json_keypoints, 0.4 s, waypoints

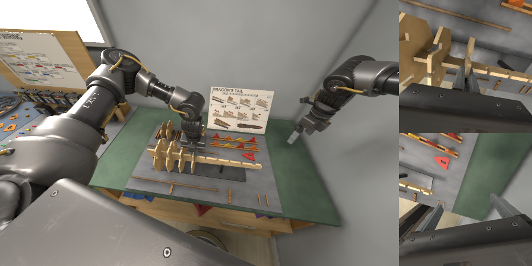R 640 -259 285, 0 0 -100, 71 -70 0, 110. L 466 181 166, 0 0 -100, 20 -98 0, 6. Base. Camera 124 27 728, 63 23 -74, 34 -94 0
{"right": {"points": [639.5, -259.7, 404.8, 593.6, -213.7, 284.7, 685.9, -305.2, 284.8]}, "left": {"points": [466.2, 180.7, 286.2, 468.7, 168.5, 166.1, 463.5, 193.6, 166.2]}, "base": [0.0, 0.0, 0.000]}

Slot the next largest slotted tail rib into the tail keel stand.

{"right": {"points": [639.6, -259.3, 404.8, 593.6, -213.4, 284.8, 686.0, -304.9, 284.8]}, "left": {"points": [465.3, 180.4, 284.5, 470.4, 158.7, 164.4, 461.3, 203.5, 164.6]}, "base": [0.0, 0.0, -0.001]}
